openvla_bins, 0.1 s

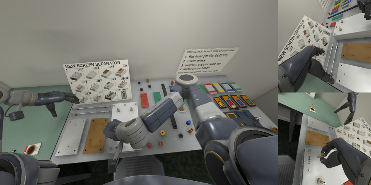R -118 221 462, 0 62 79, -91 -33 26, 9, tips 16 33 124, 24 59 125, 7 56 125, -10 42 56, -22 42 51. L -393 85 504, 0 62 78, -70 56 -45, 96, tips 15 12 123, 21 -106 124, 4 -106 125, -13 -107 122, -28 -104 102. Base. Head -6 52. Camera 621, 0 -62 -78

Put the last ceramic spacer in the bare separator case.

128 131 131 128 128 128 0 128 128 128 128 128 128 128 128 128 128 128 128 128 128 128 128 128 128 128 128 128 255 128 128 128 128 128 128 128 128 128 128 128 128 128 128 128 128 128 128 128 128
